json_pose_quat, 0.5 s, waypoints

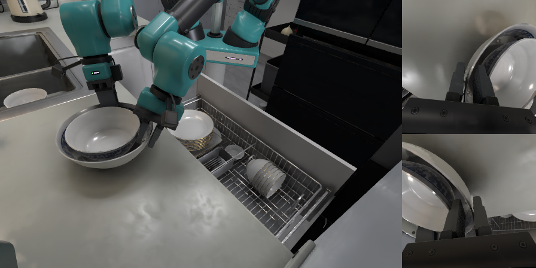R 779 -188 379, 25 20 -95, -88 -35 -31, 16. L 871 -55 369, 41 -34 -85, 9 -91 40, 17. Camera 1197 105 708, -73 -8 -68, -16 98 6
{"right": {"position": [0.779, -0.188, 0.379], "rotation": [0.155, -0.821, 0.547, -0.051], "gripper": 0.016}, "left": {"position": [0.871, -0.055, 0.369], "rotation": [0.193, 0.957, 0.085, 0.199], "gripper": 0.017}}

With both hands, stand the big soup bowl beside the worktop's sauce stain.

{"right": {"position": [0.776, -0.191, 0.391], "rotation": [0.152, -0.823, 0.545, -0.050], "gripper": 0.020}, "left": {"position": [0.866, -0.051, 0.379], "rotation": [0.197, 0.955, 0.091, 0.201], "gripper": 0.020}}
